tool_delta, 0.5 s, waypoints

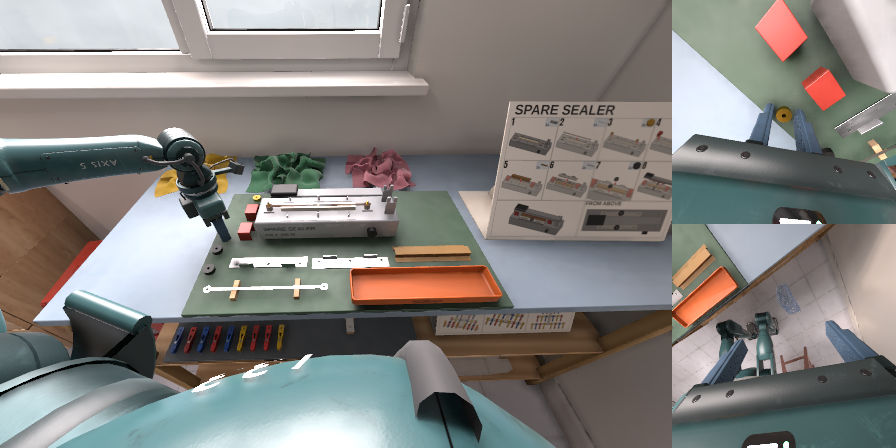R 419 131 106, -1 100 0, 95 1 -31, 110. L -268 413 389, 1 100 1, 60 0 -80, 29. Base. Head 18 45. Camera 436, 0 71 71, 100 0 0

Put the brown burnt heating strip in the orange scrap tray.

R500500500 L545520424490520531487 B500500500 E500500
